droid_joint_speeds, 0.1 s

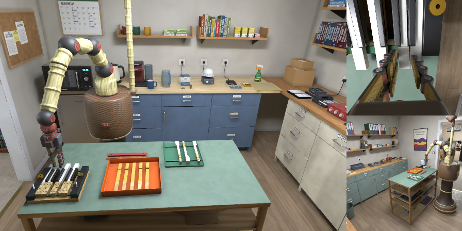R joints 17 37 34 73 1 36 -18, 641 -188 72, 0 1 -100, 0 -100 -1, 26. Torso joints 403. Base. Camera 1715 334 853, -90 10 -42, 10 99 2

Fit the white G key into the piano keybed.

[-0.06, -0.20, 0.01, 0.15, 0.00, 0.05, 0.06, 0.77, 0.000, 0.000, 0.000, 0.00]
